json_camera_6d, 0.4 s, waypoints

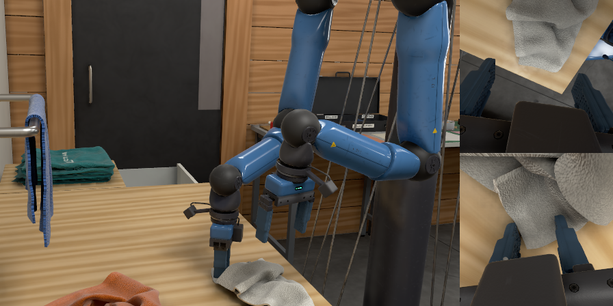R -20 281 1275, -4 97 22, -16 21 -96, 43. L 107 160 1089, -13 93 35, 82 -10 57, 94. Base. Camera 1384, 4 -97 -23
{"right": {"position": [-0.020, 0.281, 1.275], "rotation": [0.987, 0.077, -0.143, -0.156, 0.212, -0.965], "gripper": 0.043}, "left": {"position": [0.107, 0.160, 1.089], "rotation": [-0.561, -0.359, 0.746, 0.818, -0.100, 0.566], "gripper": 0.094}, "base": [0.000, 0.000, 0.000]}

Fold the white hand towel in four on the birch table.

{"right": {"position": [-0.020, 0.284, 1.277], "rotation": [0.987, 0.078, -0.142, -0.156, 0.224, -0.962], "gripper": 0.037}, "left": {"position": [0.107, 0.160, 1.088], "rotation": [-0.561, -0.359, 0.746, 0.818, -0.100, 0.566], "gripper": 0.093}, "base": [0.000, 0.000, 0.000]}
